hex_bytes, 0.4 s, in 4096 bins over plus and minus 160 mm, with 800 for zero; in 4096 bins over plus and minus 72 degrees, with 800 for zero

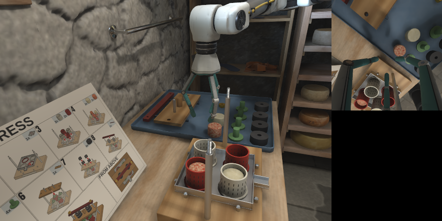R 110 337 653, 0 100 -1, 97 0 -23, 59, tips 0 -35 200, 31 18 199, -31 18 199. Base. Camera 453, -3 43 90, 100 6 0

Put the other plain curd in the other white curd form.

C3596C92A8047FB84CA9B800800800800800800800800800800800800
